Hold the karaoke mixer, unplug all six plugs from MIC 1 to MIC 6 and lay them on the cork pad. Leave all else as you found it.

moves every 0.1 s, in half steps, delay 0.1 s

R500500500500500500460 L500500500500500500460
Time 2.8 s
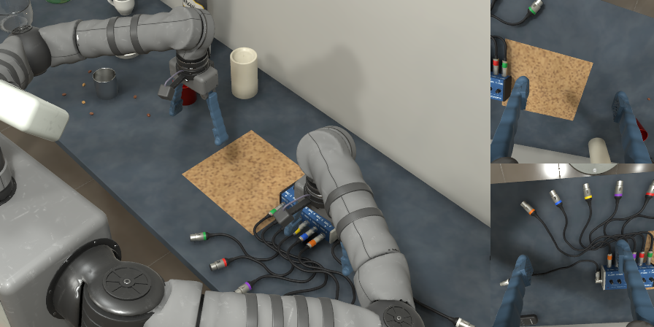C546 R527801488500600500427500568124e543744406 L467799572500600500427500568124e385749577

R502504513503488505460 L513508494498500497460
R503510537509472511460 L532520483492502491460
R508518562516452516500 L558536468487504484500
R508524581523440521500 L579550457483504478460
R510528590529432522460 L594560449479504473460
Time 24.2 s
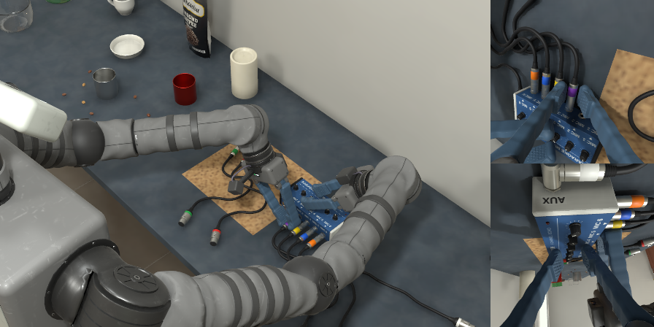C546 R527831548441567545440501420028e518777452 L516841537536589471440546566017e410785547

hold
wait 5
L500506500
L498504497
L494504494
L491504489
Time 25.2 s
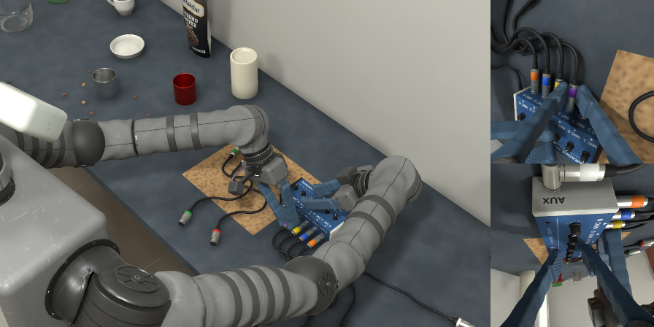C546 R527831548441567545440501420028e518777451 L516841537536589471440546566011e409785547

L486504486498502501500
L482504483
L479504483
L478502481
L476502482496502505500
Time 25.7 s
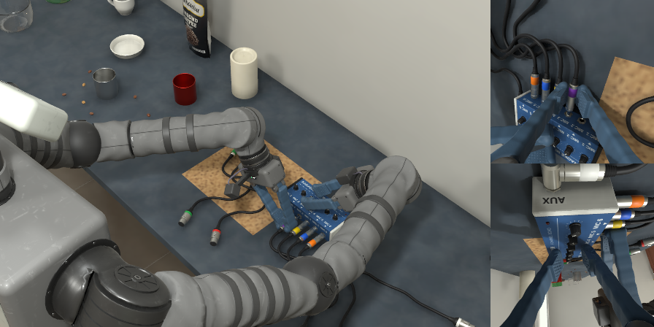C546 R527831548441567545440501420028e518777451 L513841535536588471441546566012e406787548

L477500484494502506500
L483500489
hold
hold
hold
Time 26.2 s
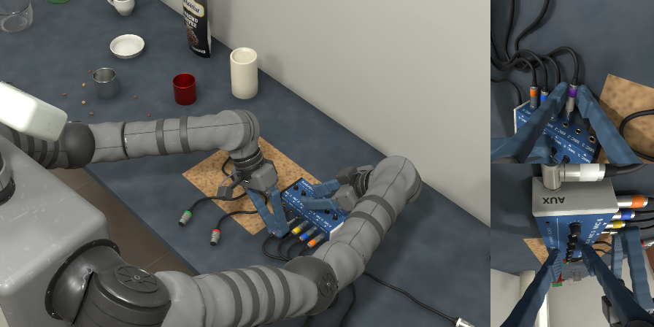C546 R527831548441567545440501420028e518777452 L509841532534589468440546565011e404788549

hold
L498482501
L492464503502500503500
L474454522504496507500
L455460544508494512500
L441476570509490513500
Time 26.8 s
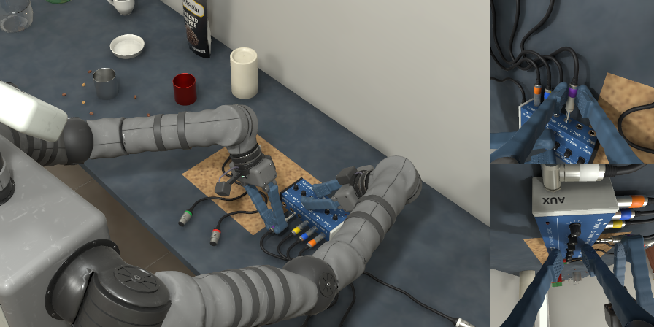C546 R527831548441567545440501420028e518777452 L507836533533590471438544566011e402785553

L441490588510490515500
L451498600512490514500
L468502608513488516500e494474523
L486502613514488514500
L497502615514488514500
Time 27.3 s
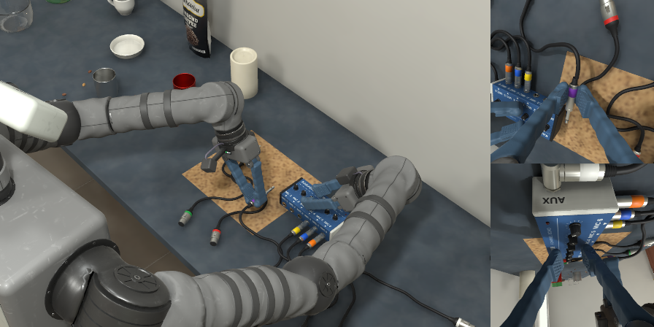C546 R527831548441567545440501420028e518777451 L497833552526595480430532563011e398779559

L505502615516488513500
L507502615515488512500
L507506611515488512500
L507514604514488510500
L506530580514488510500
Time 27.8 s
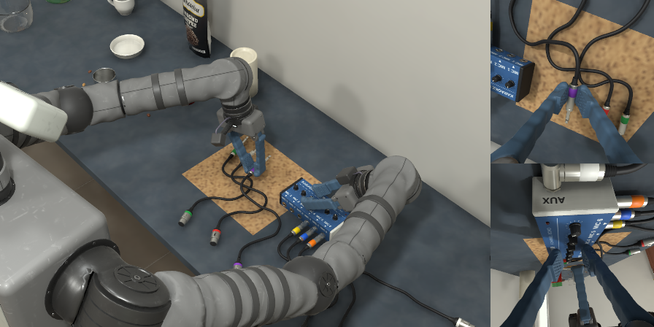C546 R527831548441567545440501420028e518777451 L497834575518598491422520560011e406772560

L505544554512490507500
L504548528511494505500
L503542512507496503512
L502528503
hold
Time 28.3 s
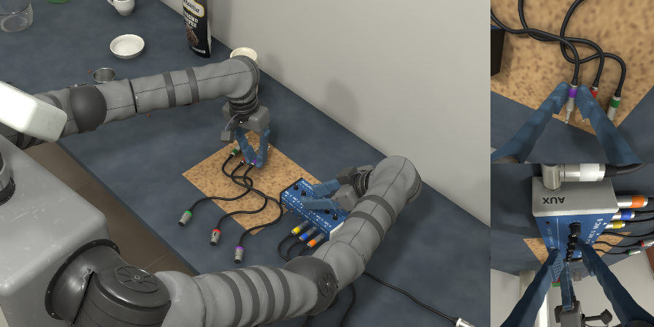C546 R527831548441567545440501420028e518777452 L498842584514599499418512557011e411771557

hold
L501504502
hold
hold
hold
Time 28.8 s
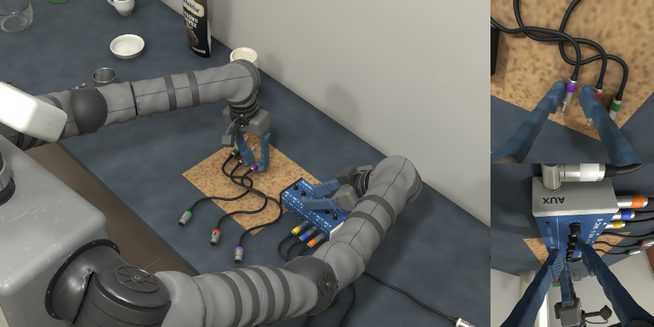C546 R527831548441567545440501420028e518777452 L498842584514599499418512556024e411771557

hold
hold
hold
L503478501499502498500
L502454496495504496494
L498434472493506493500
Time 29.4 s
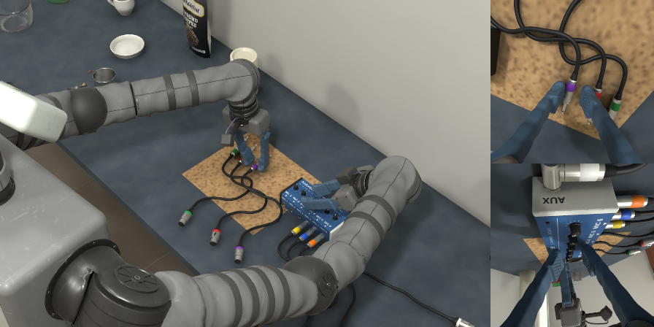C546 R527831548441567545440501420028e518777451 L498839584515599498419513557024e410771558

L492436441489510491500
L485456406488512489500
L484478386485514488500
L490496374484514487500
L505502371484512487500
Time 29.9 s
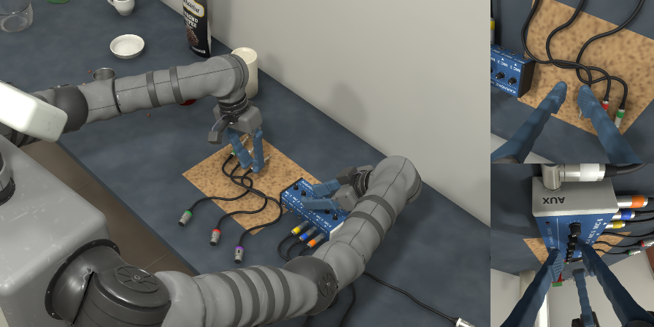C546 R527831548441567545440501420028e518777452 L495830564524597489426525562018e399776561

L537504379483512485500
L566504393484512487500
L589504407486514486500
L596506417486514486500
L589518428487512484500
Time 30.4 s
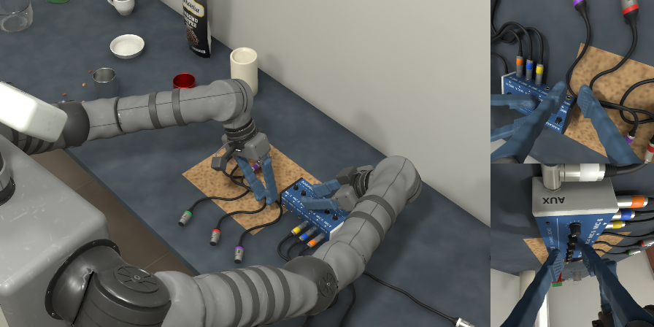C546 R527831548441567545440501420028e518777452 L508831544531592478434538565018e405781554

L577534439488510486500
L557548455492506488500
L538554467
L523548480
L516538487
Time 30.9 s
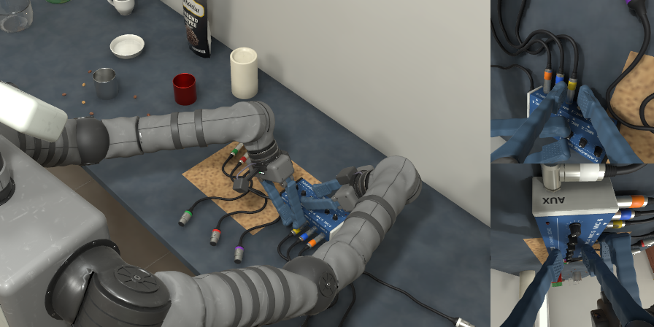C546 R527831548441567545440501420028e518777452 L519839534536589471440546566018e413784546

L510526493
L505516497
hold
L502508499500500500483
hold
hold
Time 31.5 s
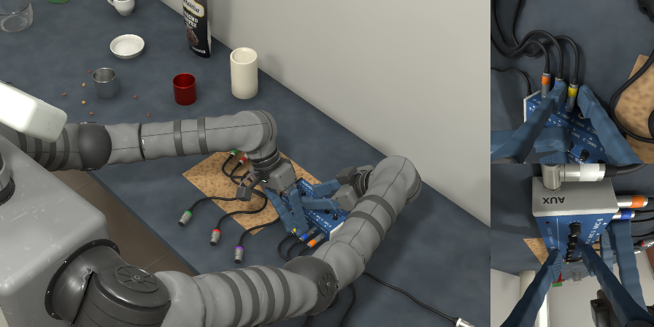C546 R527831548441567545440501420028e518777452 L520841533536589471440546566017e413785544

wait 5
L499506498
L498504497500502500500
L494504494
L491504489
L484504484
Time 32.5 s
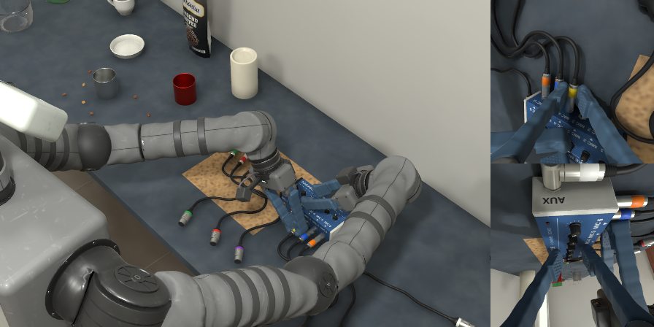C546 R527831548441567545440501420028e518777451 L519841532537588471441546566012e413785544

L481504482
L481504482
L479502483497500502500
L478502481496502505500
L477500484493504507500
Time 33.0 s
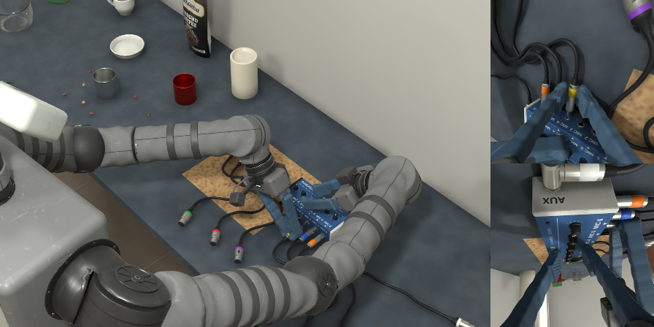C546 R527831548441567545440501420028e518777451 L516842529536588471440546566012e409787545

L483500489
hold
hold
hold
hold
L497482499501500502500
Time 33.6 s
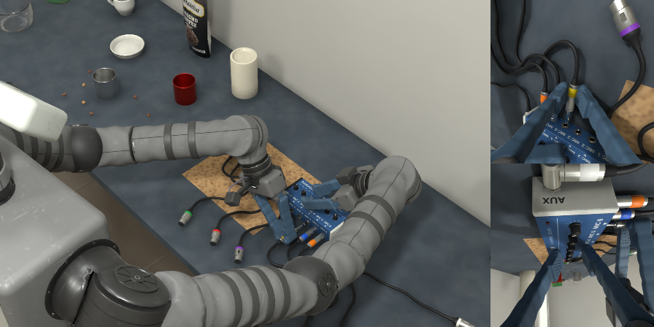C546 R527831548441567545440501420028e518777451 L514841528533589468441546566011e409787546

L491464501502498503500
L471456522504496507500
L451462545507492510500
L436476569511490512500
L432488582512490514500
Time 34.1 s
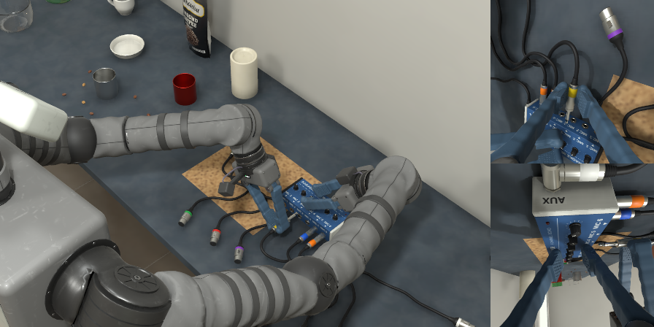C546 R527831548441567545440501420028e518777451 L505834535531592474435540565011e404784552

L439498592513490516500
L450502601513488516500
L473502607512488514500
L493502613513488513500
L512502615513488513500
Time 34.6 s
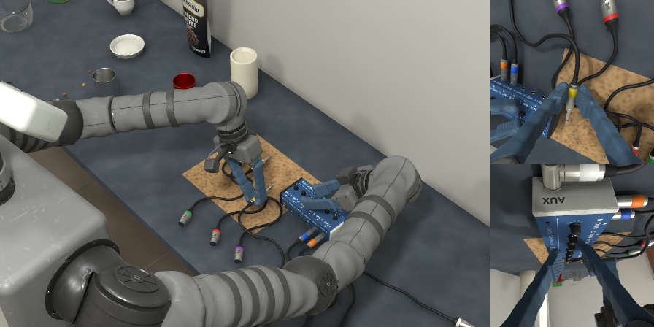C546 R527831548441567545440501420028e518777452 L498834553524596484428529563011e399779559

L522502613516488513500
L526506608515488512500
L526514600515488512500
L521530578514488510500
L514542553512490507500
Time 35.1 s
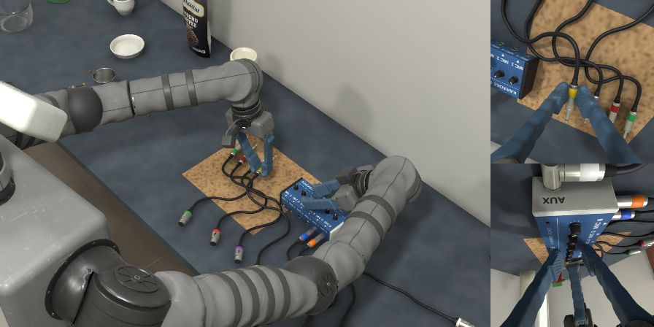C546 R527831548441567545440501420028e518777451 L502835575516599494420516558011e411770557

L507548529511494505500
L504542514507496503512
L504530502
hold
L501508502
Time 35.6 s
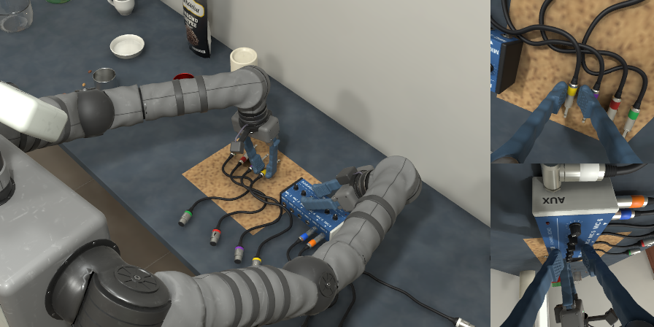C546 R527831548441567545440501420028e518777452 L503842578513599499418512556024e415771554

hold
hold
L501478502499502498500
L501454497497504495494
L498434475493506493500
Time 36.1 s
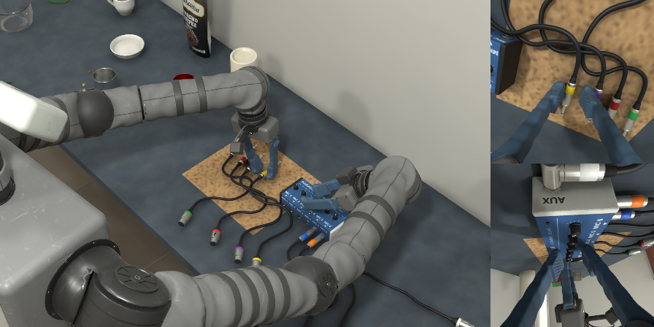C546 R527831548441567545440501420028e518777451 L503839578514599499419513557024e413771555

L491436443489510491500
L486456411487512487500
L483478389484514487500
L489496375484512487500
L504502372484512487500
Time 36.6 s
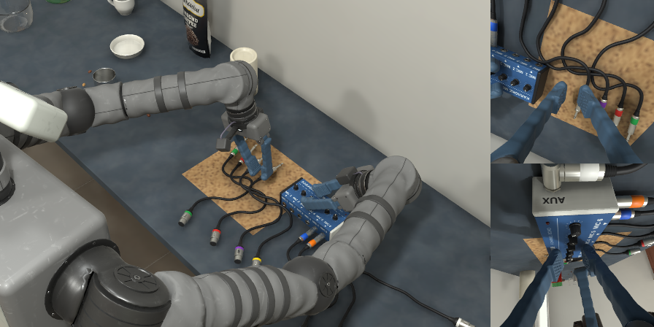C546 R527831548441567545440501420028e518777452 L500830561523597490425524562018e403776559

L535504383484514487500
L564504395484514487500
L589504410486514486500
L597508418486512486500
L589520431487510484500
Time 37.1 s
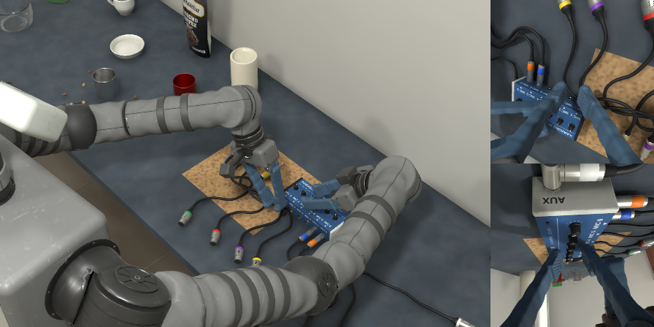C546 R527831548441567545440501420028e518777452 L512831539531592477434538565018e409780552

L575534443488508486500
L553548457493506490500
L538552470497504492500
L524546482
L514538488
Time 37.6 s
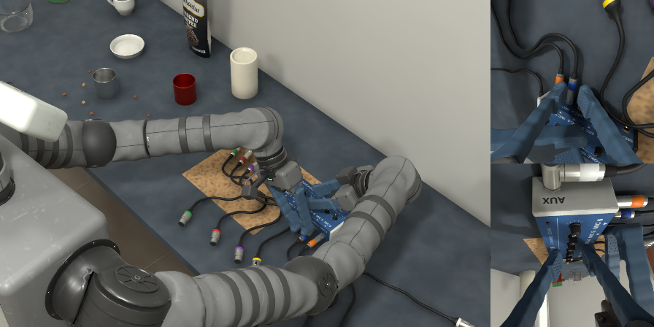C546 R527831548441567545440501420028e518777452 L523839529535589471440545566018e417783543

L510524493499500498500
L505514497
L503508498
hold
L503508498500500500483
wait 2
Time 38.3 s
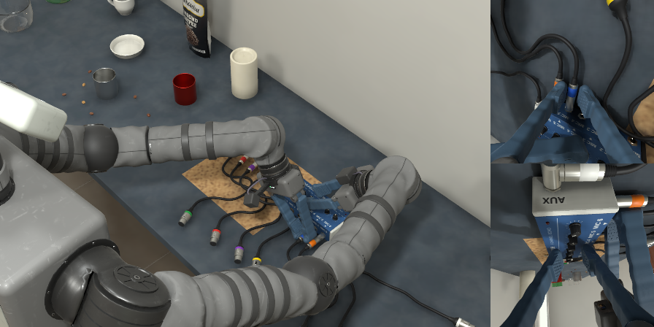C546 R527831548441567545440501420028e518777452 L524841529536589471440546566017e417783542

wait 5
L500506500
L498504497
L494504494
L491504489
L486504486
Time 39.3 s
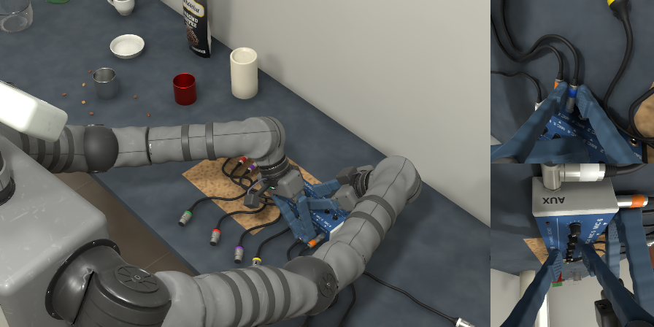C546 R527831548441567545440501420028e518777451 L524841528536589471440546566012e417784542

L482504483
L479504483
L476502482
L476502482496502505500
L477500484494504506500
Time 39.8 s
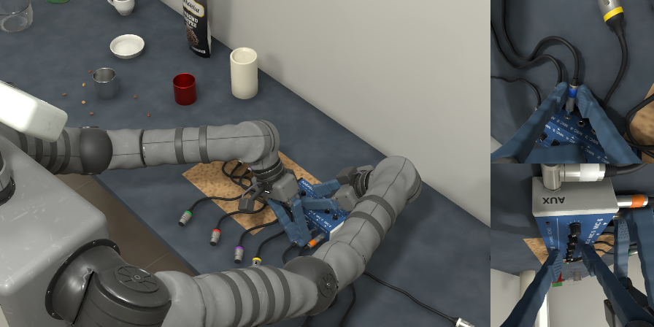C546 R527831548441567545440501420028e518777452 L520841525536589471440546566012e413787543

L483500489494504506500
hold
hold
hold
hold
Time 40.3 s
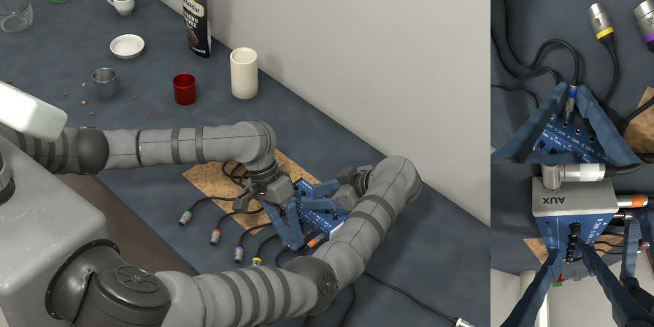C546 R527831548441567545440501420028e518777451 L517841523533589468440546566011e412787543

L499482498
L491462501501498502500
L470452523504496507500
L448460549509494511500
L432474572511492512500e455488547
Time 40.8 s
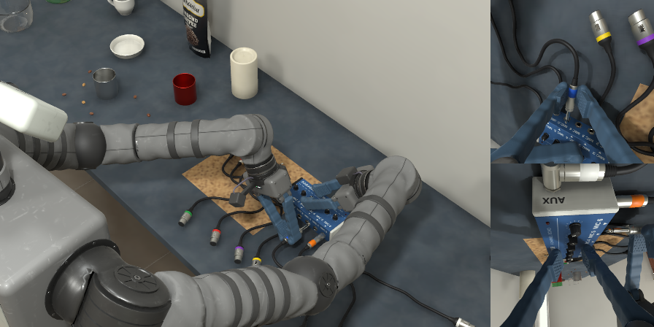C546 R527831548441567545440501420028e518777452 L513835526532590471438543566011e410785548

L425488582512490514500
L426498590512490514500
L432502596513490516500
L455502605513490516500
L481502612513490513500
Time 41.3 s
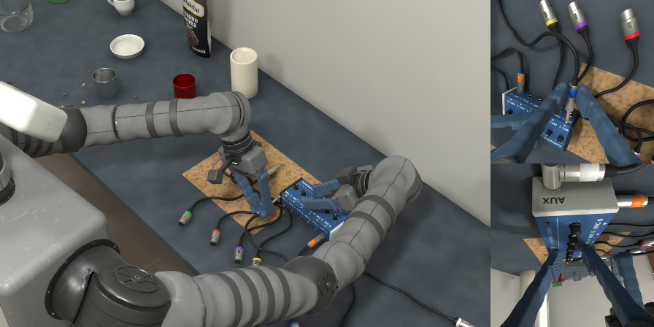C546 R527831548441567545440501420028e518777451 L498833546524595483429530564011e400782557

L512502615513490513500
L534502612513490513500
L548506608515490512500
L549514599515490512500
L539530577516492509500
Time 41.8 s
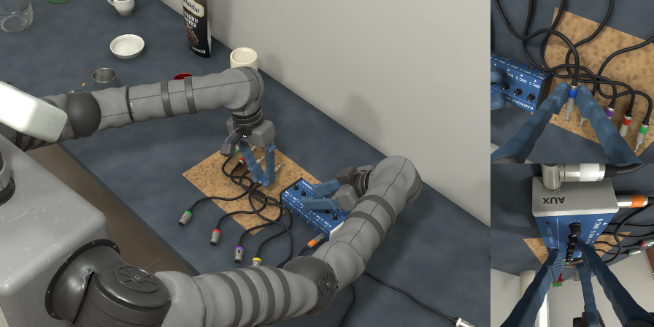C546 R527831548441567545440501420028e518777452 L504834567517598491423519561011e411772556

L527544552514492507500
L514550529
L508546512507496503512
L503532505
hold
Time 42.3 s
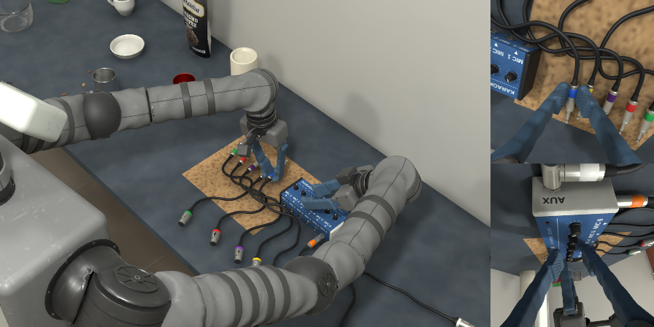C546 R527831548441567545440501420028e518777452 L507842573513599498420512559022e419770551

hold
hold
hold
hold
L501476502499502498500
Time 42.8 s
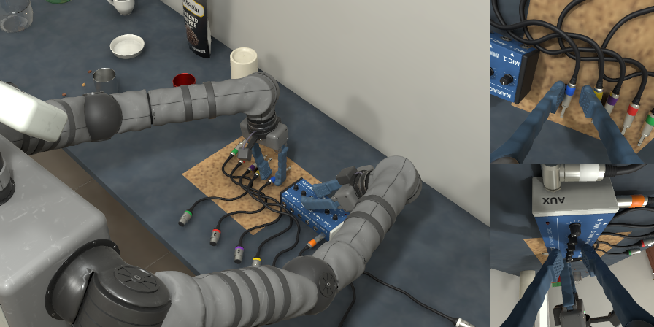C546 R527831548441567545440501420028e518777452 L507842573514599499420512559024e419770551

L499450496497502495494
L491432468493506493500
L476438435489508491500
L462460403485510488500
L454480384485510488500
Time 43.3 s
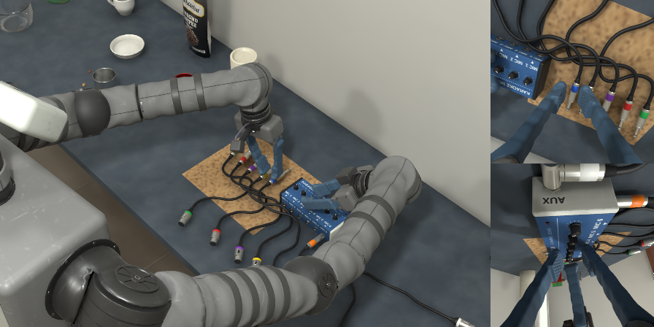C546 R527831548441567545440501420028e518777452 L504831565519598494424519562018e410773557

L461496372484512487500
L477502369484512487500
L522504382484512487500
L569504401484510487500
L607502419484510487500
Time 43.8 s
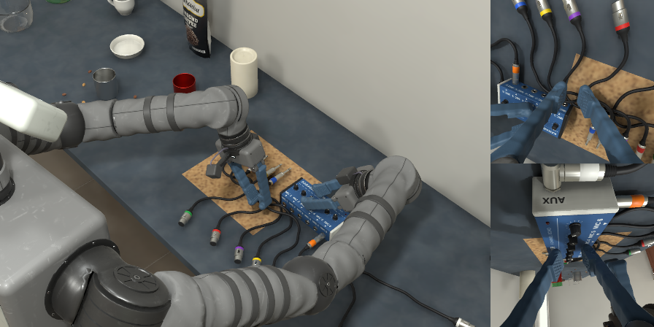C546 R527831548441567545440501420028e518777452 L503831540528594483431532565018e402782555

L619504433484510487500
L613516442487510487500
L597532447489508488500
L572546459492506488500
L549554469
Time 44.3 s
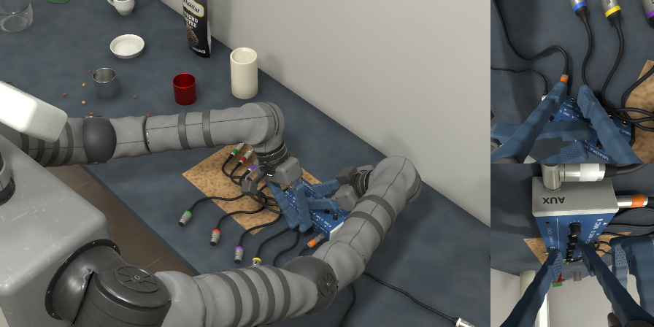C546 R527831548441567545440501420028e518777452 L525835526534589471439545566018e419781542

L528550481498502494500
L517542486
L509528492
hold
hold
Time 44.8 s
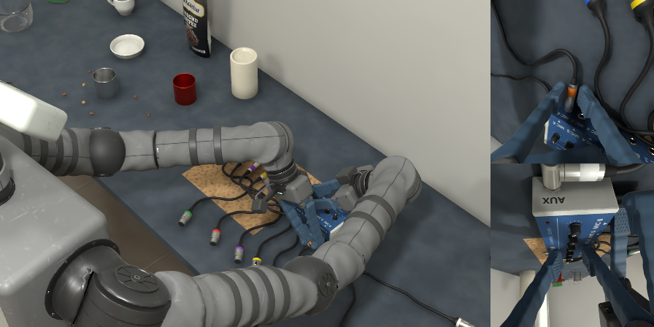C546 R527831548441567545440501420028e518777452 L528841524536589471440546566018e421783538

hold
L504508499500500500483
hold
hold
hold
hold
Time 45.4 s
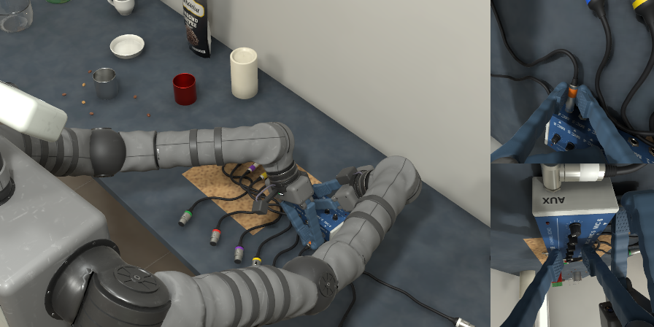C546 R527831548441567545440501420028e518777452 L528841524536589471440546566011e422783538

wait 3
L500506500
L498504497
L494504494
L491504489
L486504486
L481504482498502501500
L481504482
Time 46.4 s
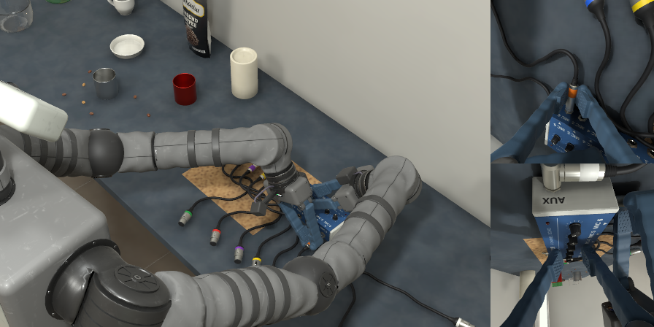C546 R527831548441567545440501420028e518777451 L526841523536589471441546566012e419784538

L478502481
L476502482496502505500
L477500484494502506500
L483500489494502506500
hold
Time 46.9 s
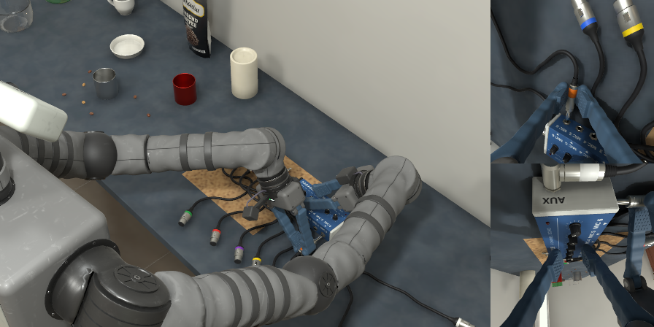C546 R527831548441567545440501420028e518777452 L522841519534589469440546566011e416786539

hold
hold
hold
L499482498
L491466501
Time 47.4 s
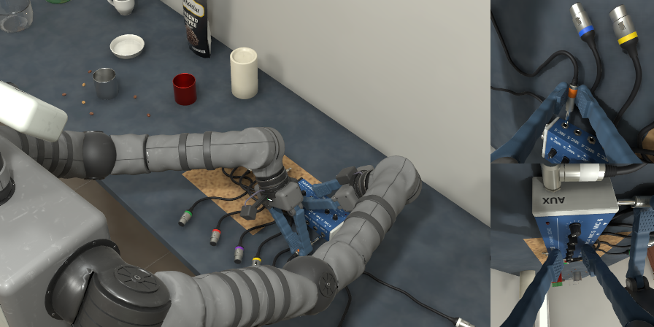C546 R527831548441567545440501420028e518777451 L521840518533589468440546566011e416786540

L473456521504500502500
L453464546506498506500
L438476566507498507500
L430490576507496507500
L427498582507496507500
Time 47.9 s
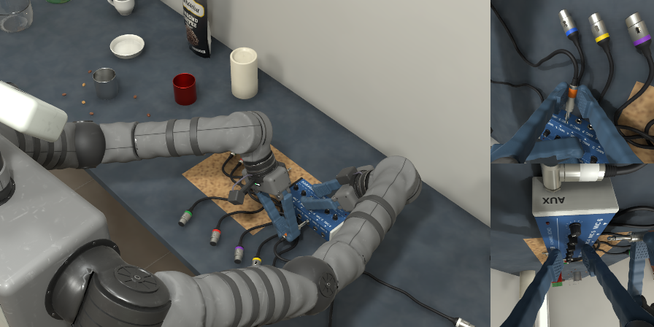C546 R527831548441567545440501420028e518777451 L510834529532591473438541567011e409785548

L427502582507496507500
L431502587507498507500
L439502589508498509500
L463502597508498509500
L492502599508496509500
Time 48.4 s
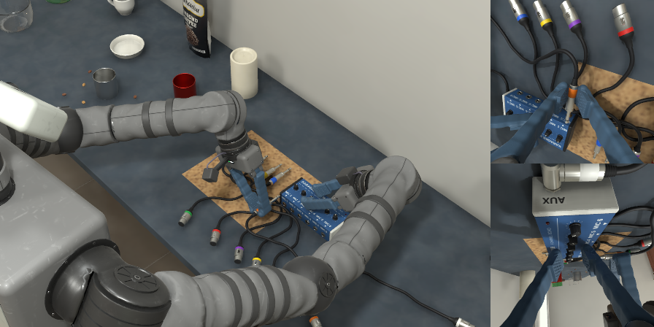C546 R527831548441567545440501420028e518777451 L498834545528594479435535567011e397783557

L527502598507496507500
L554502591509496506500
L569506581511496505500
L569512571511496505500
L554526555511496505500
